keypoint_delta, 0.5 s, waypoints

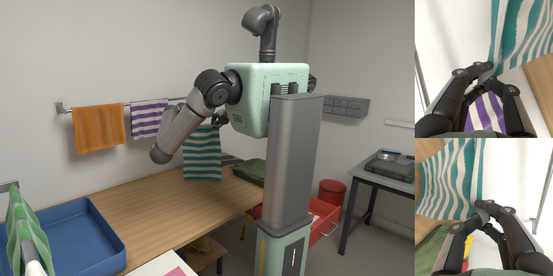R 53 364 1482, -42 49 76, -12 -86 49, 0, tips 0 0 143, 23 -7 143, 0 14 150, -23 -12 139. L -142 366 1493, -4 49 87, -9 86 -49, 0, tips 0 -1 142, 23 7 143, 0 -13 150, -23 11 140. Base. Camera 1550, 0 30 95, 100 -1 0

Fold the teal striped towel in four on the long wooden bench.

R498507448500517485499519488t500522484i500493495m500473488r500500500 L495507447500519485501514493t500479485i500507495m500526488r500500500 B500500500
